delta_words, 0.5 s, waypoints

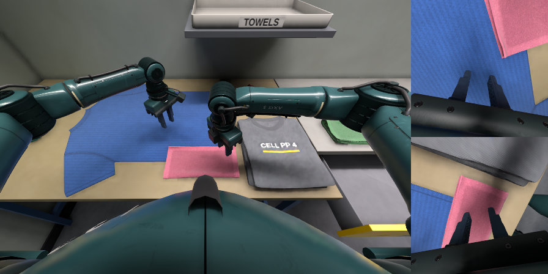R 66 411 296, 13 99 4, 53 -4 -85, 34. L -153 415 430, 3 100 -1, -54 1 -84, 34. Base. Head 0 50. Camera 1309, 0 77 64, 100 0 0

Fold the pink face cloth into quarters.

R left 94 down 3 near 46 tipaway 3 ccw 32 tipright 5 open 3 L right 6 down 2 near 30 tipaway 1 cw 32 tipright 3 open 3 B500500500
